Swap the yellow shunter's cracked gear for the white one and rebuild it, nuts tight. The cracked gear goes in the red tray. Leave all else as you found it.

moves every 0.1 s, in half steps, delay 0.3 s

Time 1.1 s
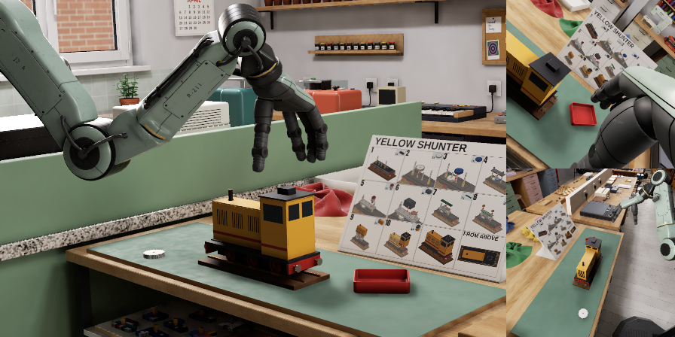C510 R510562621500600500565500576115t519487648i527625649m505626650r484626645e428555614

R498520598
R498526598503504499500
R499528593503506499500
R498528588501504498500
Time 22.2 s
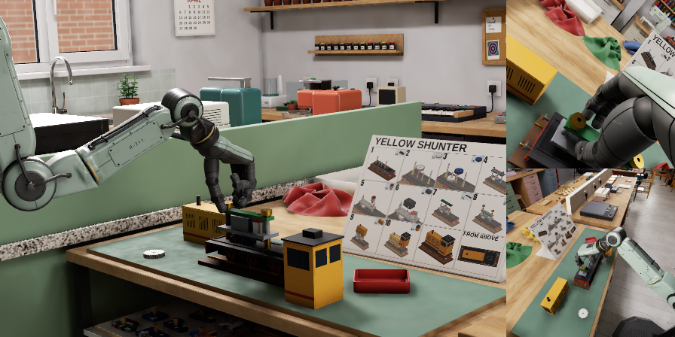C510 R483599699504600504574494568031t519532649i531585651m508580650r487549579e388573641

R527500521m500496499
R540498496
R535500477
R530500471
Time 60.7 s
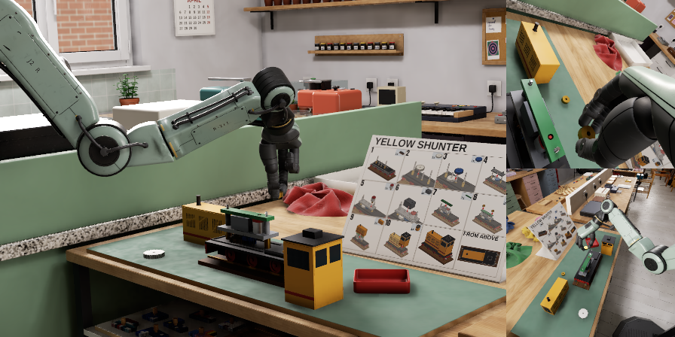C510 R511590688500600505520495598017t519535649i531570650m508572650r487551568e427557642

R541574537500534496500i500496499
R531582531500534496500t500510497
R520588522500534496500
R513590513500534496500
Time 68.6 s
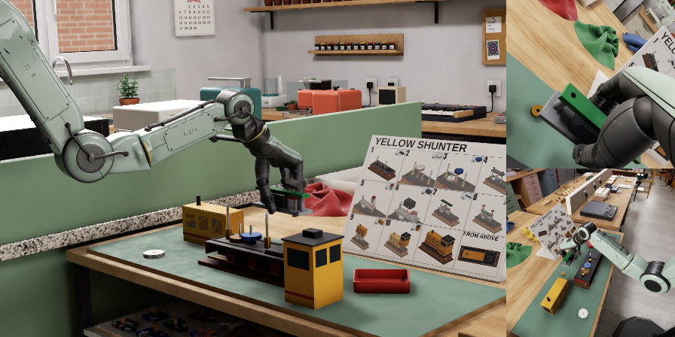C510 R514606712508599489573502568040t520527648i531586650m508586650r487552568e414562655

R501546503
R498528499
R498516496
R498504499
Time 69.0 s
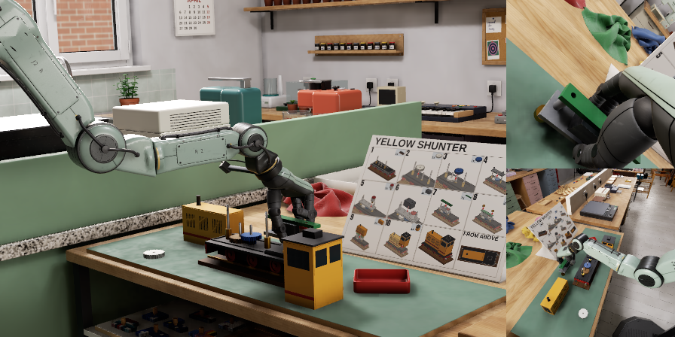C510 R519624717508599489573502568040t520527648i531586650m509586650r487552568e419559659

hold
hold
R498504499t502521495i499489497m499489496
Rt501507499i500496499m500496499
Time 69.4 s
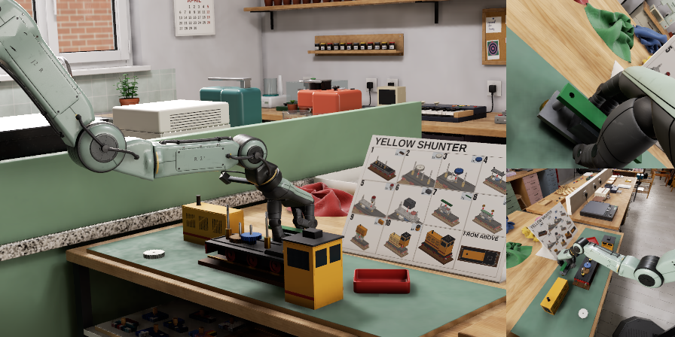C510 R519628717509599490574500568040t520527648i531586650m508586650r487552568e419559659

R498502499t500499500i500501500m500501500
hold
R500500500i500501500m500501500
Rt500499500i500501500m500501500
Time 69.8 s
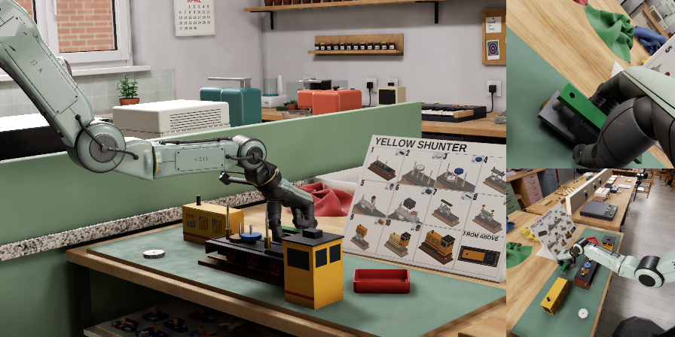C510 R519629717509599490574500568041t520527649i531586650m508586650r487552568e419559659

R498498499t500498500i500503500m500503500
R498494499t500493500i500507500m500507500r500499503
R500482500t500491500i500508500m500508500r500498507
R500466500t500494500i499505500m500505500r500497508
R500444500r500498508
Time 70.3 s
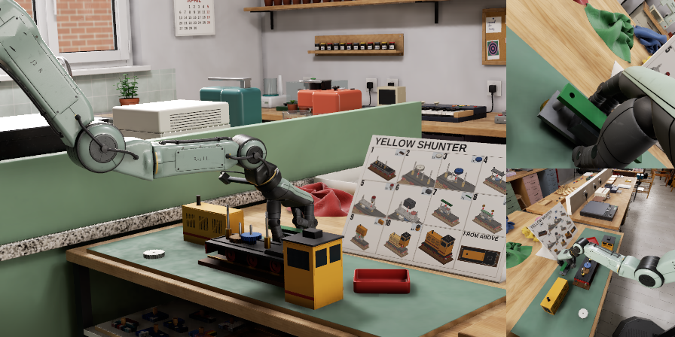C510 R519628716509599490574500568047t520524649i531590650m509590650r487552568e419559659

R499426497500498500500r500499505
R494412491501490503500r500500503
R484410481503480507500r500500502
R469416462503474507500
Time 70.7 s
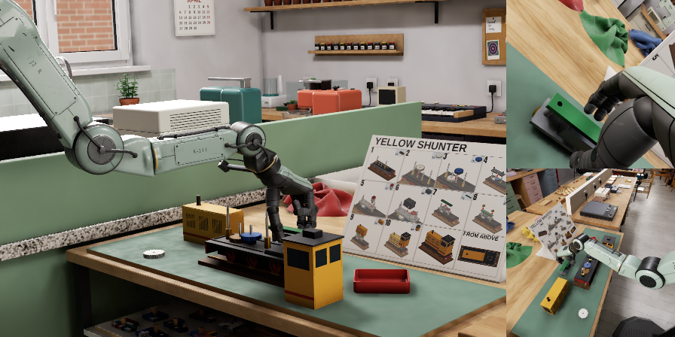C510 R519619716510599490573500568060t520517649i530596650m509596650r487548577e418560658

R457426448504472509500
R446438439504472509500
R440452433504470509500
R440476430504472509500
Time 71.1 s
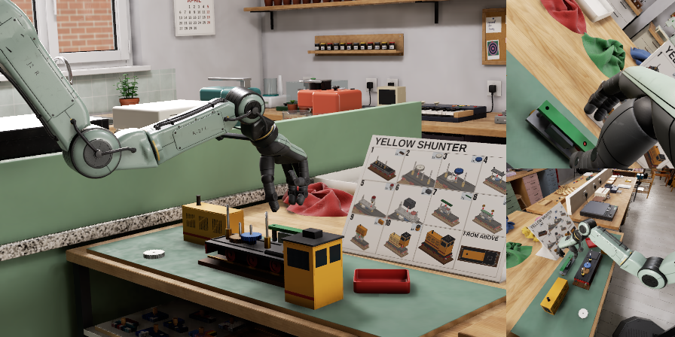C510 R513600711508599494562500579060t520517649i530596650m509596650r487548580e417561655

R442496434504474509500
R456524449502478508500
R472546466502480508500
R484550483500486507500
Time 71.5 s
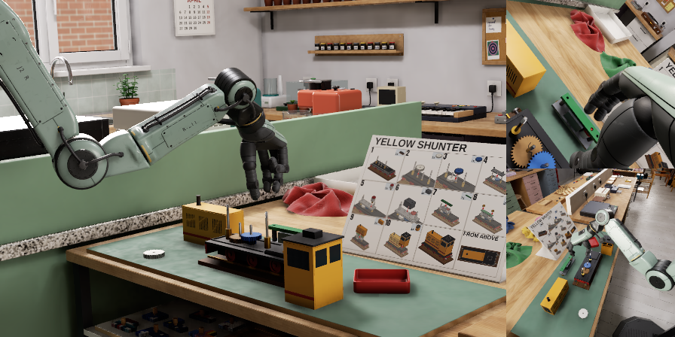C510 R501591696504600499544499590060t520517649i530596650m509596650r487548580e413565646

R494542494
R498524499
R500508500
hold
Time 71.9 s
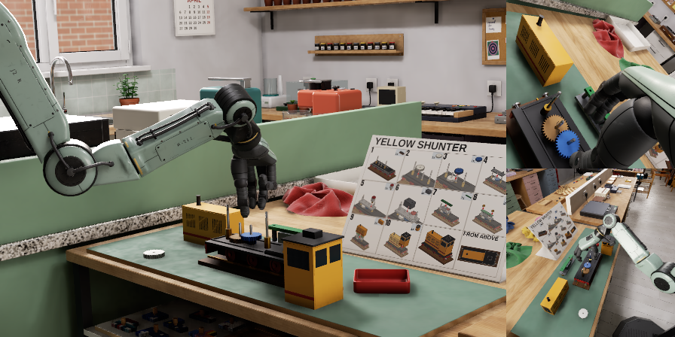C510 R495600690500600500533500595060t520517649i530596650m509596650r487548580e409567642

hold
Rt500499500i500501500m500499499
Rt500493501i498509501m499487494
Rt500483501i494519501m498469477
Rt500475500i491525499m499461455
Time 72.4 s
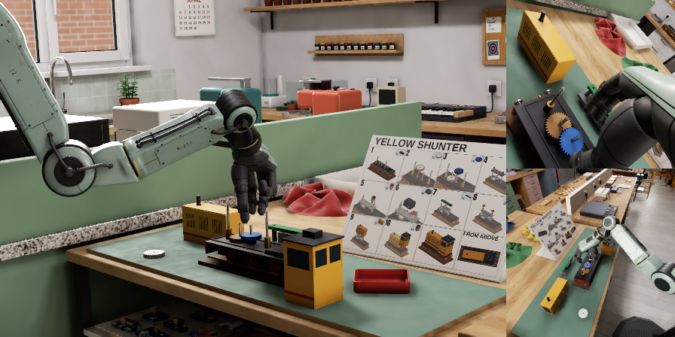C510 R495602690500600500533500595060t520517649i530596650m509596650r487548580e409567642

Rt500477498m500472450
Ri495510497m501487464
hold
Rm501499494
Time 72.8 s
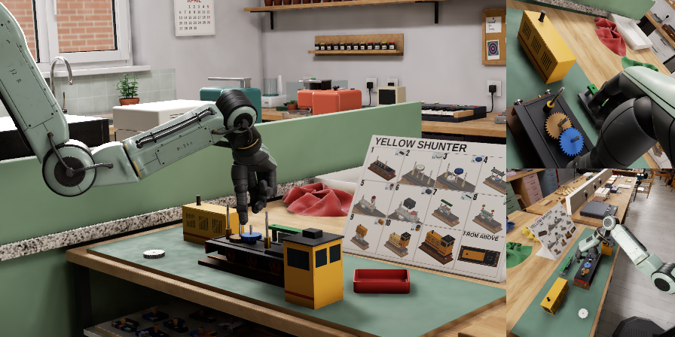C510 R495602690500600500533500595070t520501650i525615651m506565627r487548580e409567642

hold
R500502500t500503501i499498500m500500499
R500506500t500507501i499495500
R500510500t500510501i499493499
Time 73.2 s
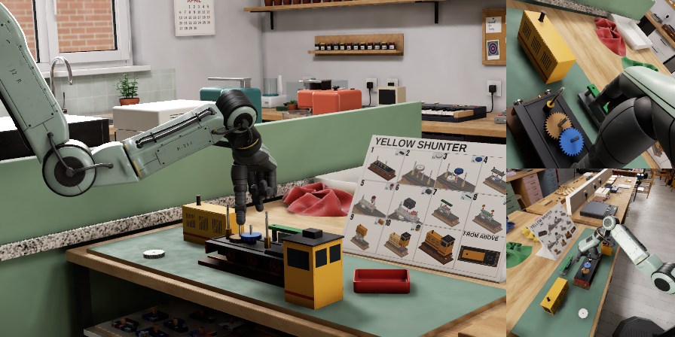C510 R495602690500600500533500595080t519487647i520620650m508553590r487548580e409567642

R500512500t500511500i500496498
R500512500t500510500
R500512500t500510500i500496499
R500512500t500510500i500493500
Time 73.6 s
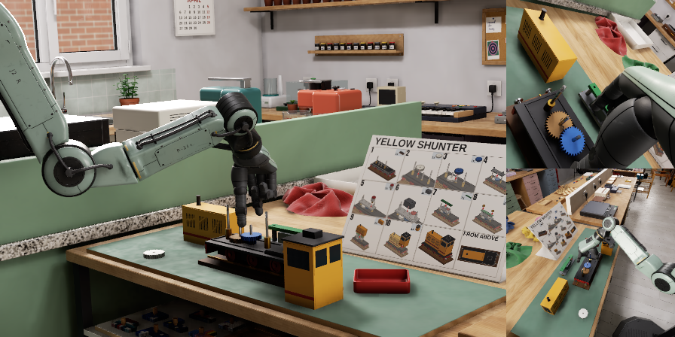C510 R495604690500600500533500595067t520495649i519611652m508553590r487548580e408567642

R498512499t500510496i500490496
R498510499t500511489i500489490
R501510498t501511484i501490485
R501510498i501496492
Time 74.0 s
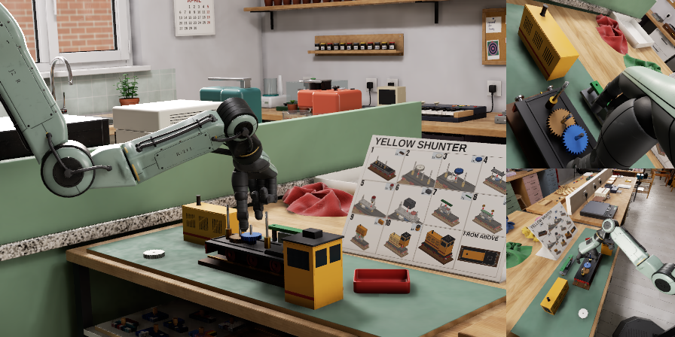C510 R495607690500600500533500595052t520508649i519605650m508553590r487548580e408567642

R500512500t501504491i501496492
R500512500t499502496i501498495
R500512500t501501498
R500510500
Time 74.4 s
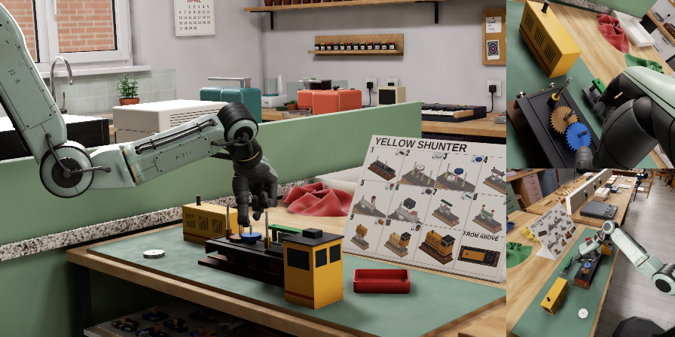C510 R495609690500600500533500595033t521521633i521593637m508553590r487548580e407568642

R500510500
R500512500
R500514500
R500518500
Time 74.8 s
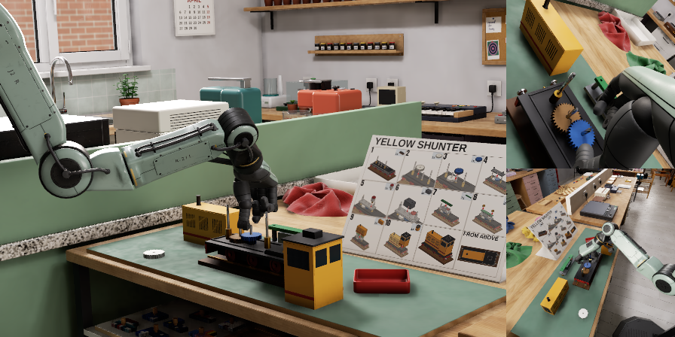C510 R495611690500600500533500595031t522522630i522591631m508553590r487548580e407568641

R500520500
R500522500
R500522500
R500518500
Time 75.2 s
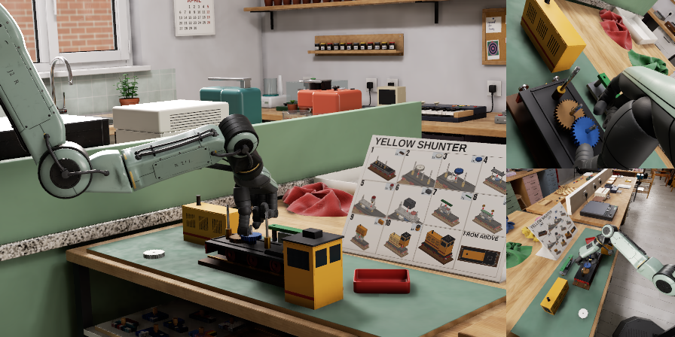C510 R495615690500600500533500595031t522522630i522591631m508553590r487548580e407568641

hold
hold
hold
Rt500503498i500496499
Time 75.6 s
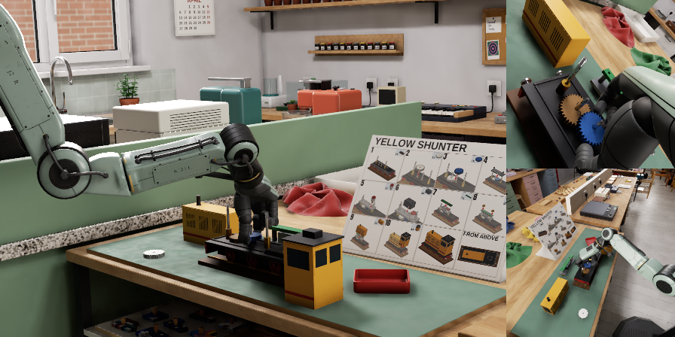C510 R495619690500600500533500595031t522522630i522591631m508553590r487548580e406568641

Rt500507498i501493499
Rt500510498i501490499
Rt501509500i501495500
Rt500497501i500499499
Rt500499500i500497498m500500498r500500498
